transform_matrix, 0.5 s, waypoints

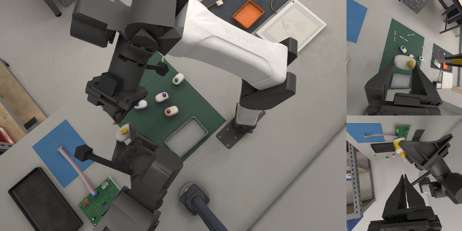R 272 -5 1115, -24 77 -59, -96 -29 2, 4. L 260 15 1028, 63 -29 -72, 3 -92 40, 46. Camera 125 -22 1556, 16 -15 -97, -68 -73 0
right matrix: 0.156 -0.958 -0.241 0.272 -0.570 -0.286 0.770 -0.005 -0.807 0.017 -0.591 1.115; gripper: 0.004
left matrix: 0.777 0.031 0.629 0.260 0.272 -0.918 -0.290 0.015 0.568 0.396 -0.721 1.028; gripper: 0.046

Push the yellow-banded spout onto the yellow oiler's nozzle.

right matrix: 0.179 -0.944 -0.276 0.255 -0.552 -0.329 0.767 0.017 -0.815 0.015 -0.580 1.101; gripper: 0.000
left matrix: 0.777 0.031 0.629 0.260 0.271 -0.918 -0.289 0.015 0.568 0.395 -0.722 1.028; gripper: 0.044
